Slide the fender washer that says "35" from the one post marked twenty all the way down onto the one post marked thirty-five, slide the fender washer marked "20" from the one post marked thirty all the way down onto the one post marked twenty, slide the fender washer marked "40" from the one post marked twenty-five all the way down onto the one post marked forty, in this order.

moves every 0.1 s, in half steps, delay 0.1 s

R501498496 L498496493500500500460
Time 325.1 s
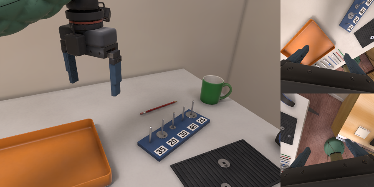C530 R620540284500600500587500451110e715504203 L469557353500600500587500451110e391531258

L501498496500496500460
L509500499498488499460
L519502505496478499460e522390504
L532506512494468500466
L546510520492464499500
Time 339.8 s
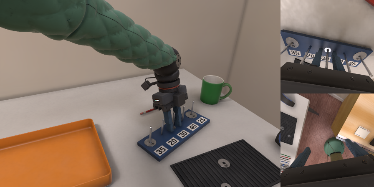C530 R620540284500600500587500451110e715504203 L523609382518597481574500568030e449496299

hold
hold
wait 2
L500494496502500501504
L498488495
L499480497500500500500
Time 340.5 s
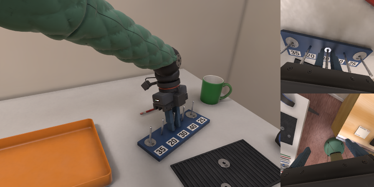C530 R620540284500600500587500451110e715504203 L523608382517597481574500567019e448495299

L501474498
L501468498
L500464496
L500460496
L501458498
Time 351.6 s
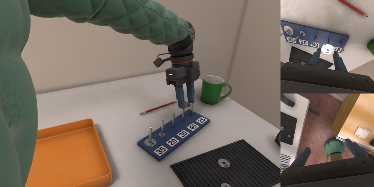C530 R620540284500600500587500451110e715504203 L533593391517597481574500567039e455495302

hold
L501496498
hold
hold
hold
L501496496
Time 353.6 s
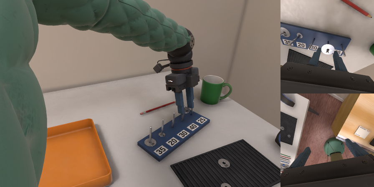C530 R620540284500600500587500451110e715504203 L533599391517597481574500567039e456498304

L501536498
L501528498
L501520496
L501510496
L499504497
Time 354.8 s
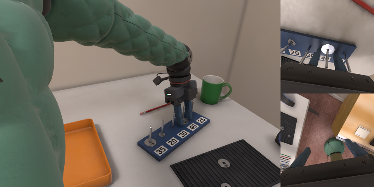C530 R620540284500600500587500451110e715504203 L533609391517597481574500567040e457502305

hold
L500488496
L500474496
L501450496
L501426498e514478497
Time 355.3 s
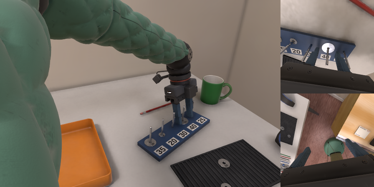C530 R620540284500600500587500451110e715504203 L533604391517597481574500567050e456500304

L501412496
L501408496
L501406492
L498406482
L496410466
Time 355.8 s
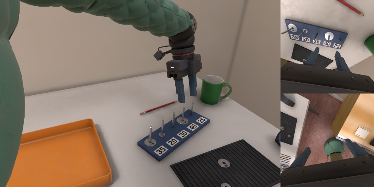C530 R620540284500600500587500451110e715504203 L533582390517597481574500567050e453490299

L495412451
L495428451
L496450460
L498472476
hold
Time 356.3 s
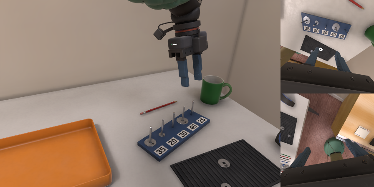C530 R620540284500600500587500451110e715504203 L532566380517597482574500567050e446483292

hold
hold
hold
hold
hold
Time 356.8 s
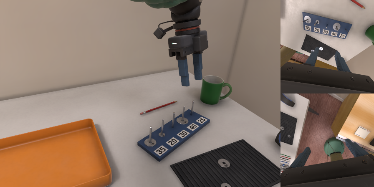C530 R620540284500600500587500451110e715504203 L532566380517597481574500567050e445483292

L500494496
hold
L500496496
hold
hold
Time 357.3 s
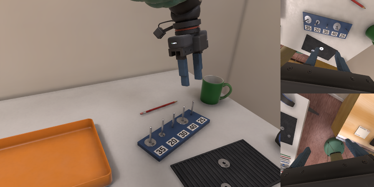C530 R620540284500600500587500451110e715504203 L531566380517597481574500567050e445483291

hold
hold
hold
hold
hold
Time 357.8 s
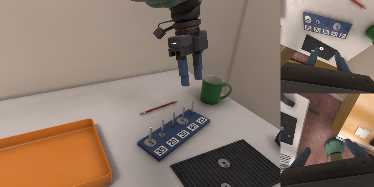C530 R620540284500600500587500451110e715504203 L531566380517597481574500567050e445483291

done
